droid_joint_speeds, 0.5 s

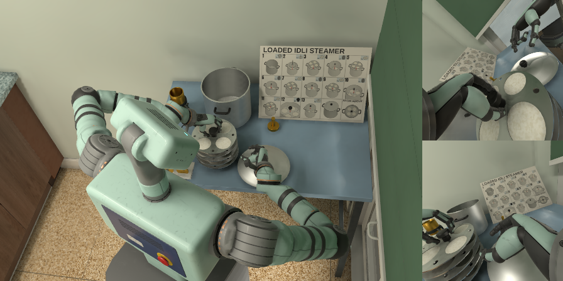R joints 37 34 -68 101 -3 -33 145, 439 43 148, 8 88 -47, 100 -9 0, 22, tips 12 16 104, 13 63 106, 5 37 63. L joints 51 69 -77 112 42 -31 56, 457 200 151, 14 -10 -99, -80 58 -17, 30, tips 13 -17 105, 18 -60 106, 4 -60 105. Torso joints 379. Base. Camera -326 -490 1412, 46 42 -78, 55 -83 -12

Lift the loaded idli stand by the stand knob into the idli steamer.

[0.00, 0.00, 0.00, 0.00, 0.00, 0.00, 0.00, 0.73, 0.000, 0.000, 0.000, 0.000, 0.000, 0.000, 0.000, 0.000, 0.000, 0.00, 0.00, 0.00, 0.00, 0.00, 0.00, 0.00, 0.74, 0.000, -0.014, 0.000, 0.000, -0.007, 0.000, 0.000, -0.002, 0.000, 0.000, 0.000, 0.000, 0.000]
